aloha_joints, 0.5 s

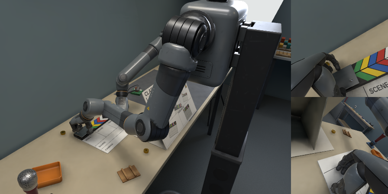R joints 57 30 -93 77 112 -43 -83, 427 -15 20, 0 0 -100, -50 87 0, 34, tips 17 22 124, 26 72 124, 6 72 124, -13 40 66. L joints 5 14 -28 79 -5 -46 43, 552 172 21, -1 -9 -100, -99 -11 2, 29, tips 17 -15 110, 27 -77 110, 6 -44 68, -13 -41 60. Torso joints 854. Base. Camera -115 779 711, 41 -77 -49, -87 -49 4
[0.086, 0.240, -0.481, 1.383, -0.095, -0.805, 0.759, 0.30, 0.017, -0.015, 0.110, 0.027, -0.077, 0.110, 0.006, -0.044, 0.068, -0.013, -0.041, 0.060, 0.989, 0.531, -1.628, 1.343, 1.957, -0.754, -1.457, 0.35, 0.017, 0.022, 0.124, 0.026, 0.072, 0.124, 0.006, 0.072, 0.124, -0.013, 0.040, 0.066, 0.854, 0.000, 0.000, 0.000]

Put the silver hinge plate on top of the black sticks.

[0.093, 0.237, -0.481, 1.364, -0.094, -0.794, 0.760, 0.14, 0.018, -0.019, 0.110, 0.027, -0.073, 0.109, 0.006, -0.044, 0.066, -0.013, -0.042, 0.059, 0.973, 0.518, -1.616, 1.313, 1.969, -0.764, -1.488, 0.35, 0.016, 0.022, 0.124, 0.026, 0.072, 0.125, 0.006, 0.073, 0.124, -0.013, 0.040, 0.066, 0.854, 0.000, 0.000, 0.000]
